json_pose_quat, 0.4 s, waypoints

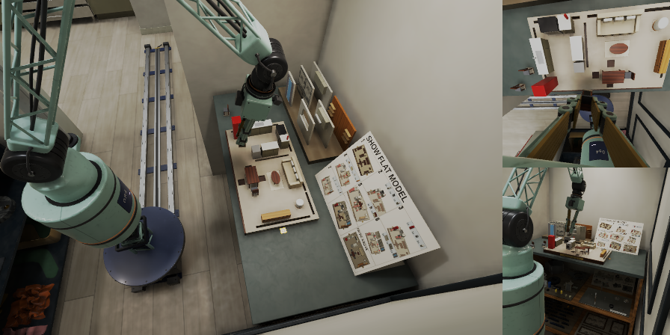R 664 -9 214, -25 10 -96, -28 -96 -2, 25. Base. Camera 540 -605 949, 14 52 -84, 96 -28 -1
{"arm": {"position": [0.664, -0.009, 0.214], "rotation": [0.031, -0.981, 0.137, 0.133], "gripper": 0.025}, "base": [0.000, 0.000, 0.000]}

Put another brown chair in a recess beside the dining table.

{"arm": {"position": [0.637, -0.085, 0.160], "rotation": [0.004, -0.989, 0.043, 0.140], "gripper": 0.016}}
